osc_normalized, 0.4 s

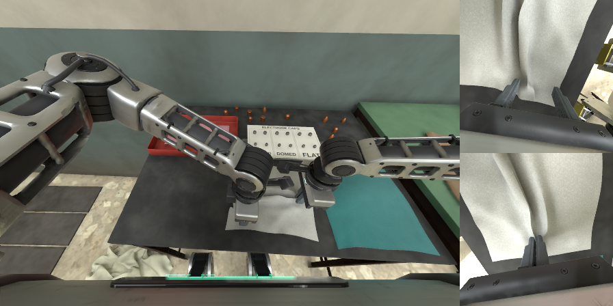R 287 -208 13, 0 0 -100, 100 -9 0, 2. L 256 -39 23, 1 0 -100, -100 9 -1, 66. Base. Head 0 52. Camera 115 0 456, 61 0 -79, 0 -100 0

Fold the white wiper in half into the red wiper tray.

[0.000, 0.000, 0.000, 0.000, 0.000, 0.000, 0.96, -0.003, -0.001, -0.060, 0.000, 0.000, 0.000, -0.20, 0.000, 0.000, 0.000, 0.000, 0.000]
